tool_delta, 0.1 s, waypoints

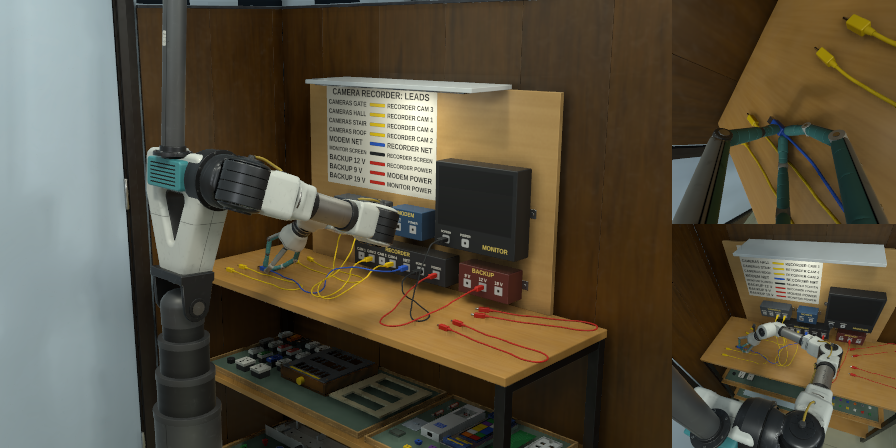R -211 706 2455, -50 71 50, 50 71 -50, 8, tips 0 -14 200, 8 3 198, -8 3 198. Base. Camera 717, 0 23 97, 100 1 0

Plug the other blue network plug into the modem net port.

R500500499500501500492t500500499i491499498m509499498 B500500500
